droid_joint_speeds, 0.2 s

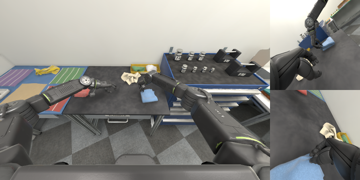R joints 65 15 -81 52 72 -52 -5, 626 -63 848, -15 -14 -98, 73 65 -21, 1, tips 12 30 106, 21 42 105, 6 45 106, -8 36 47, -18 35 43. L joints 61 50 -80 81 124 -36 -66, 568 171 913, 13 -28 -95, -40 87 -31, 22, tips 13 -22 104, 20 -57 105, 5 -57 105, -8 -34 55, -18 -33 50. Torso joints 781. Base. Head 0 50. Camera 132 1 1446, 64 0 -77, 0 -100 0

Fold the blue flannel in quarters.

[0.00, -0.01, 0.00, -0.02, 0.00, 0.00, -0.01, 0.66, -0.002, -0.094, 0.004, -0.001, 0.076, 0.000, 0.000, 0.070, 0.003, 0.000, -0.005, 0.025, 0.001, -0.002, 0.027, 0.00, 0.00, 0.00, 0.00, 0.00, 0.00, 0.00, 0.73, 0.000, 0.000, 0.000, 0.000, 0.000, 0.000, 0.000, 0.000, 0.000, 0.000, 0.000, 0.000, 0.000, 0.000, 0.000, 0.000, 0.000, 0.000, 0.00, 0.00, 0.00]
